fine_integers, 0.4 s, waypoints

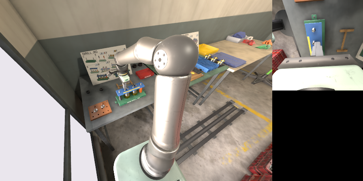R 496 17 130, 0 0 -100, 99 12 0, 0. Base. Head -22 46. Camera 5 120 600, 65 -26 -72, -37 -93 0
49568,1662,12954,20816,23470,6,0,0,0,0,-3809,8032

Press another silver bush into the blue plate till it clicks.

49707,1179,13306,20817,23497,-7,36,5,-14,0,-3794,8031
